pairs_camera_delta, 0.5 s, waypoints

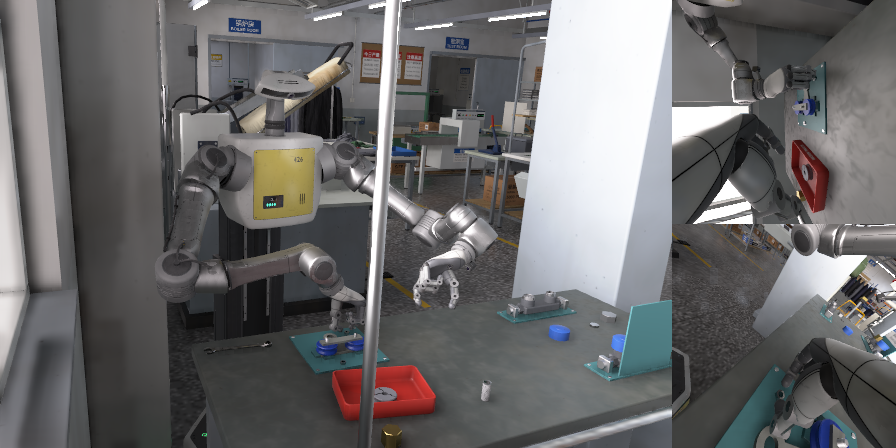R 29 289 1499, -5 97 25, 86 -8 50, 11, tips 16 30 122, 18 67 124, 6 47 80, -11 43 71. L 248 196 1365, -14 81 -57, 99 11 -8, 43, tips 12 -10 134, 16 -91 135, 7 -47 80, -11 -43 71. Camera 678, 4 -97 -25

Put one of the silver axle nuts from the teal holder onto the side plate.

R: position x=-1 y=+7 z=+2 grip=-6 thumb thumb_x=+0 thumb_y=+5 thumb_z=+0 index index_x=+0 index_y=-3 index_z=-1 middle middle_x=+0 middle_y=+0 middle_z=+0 ring ring_x=+0 ring_y=+0 ring_z=-1 | L: position x=+0 y=+0 z=+0 grip=+1 thumb thumb_x=+0 thumb_y=+1 thumb_z=+0 index index_x=+0 index_y=-1 index_z=+0 middle middle_x=+0 middle_y=+0 middle_z=+0 ring ring_x=+0 ring_y=+0 ring_z=+0
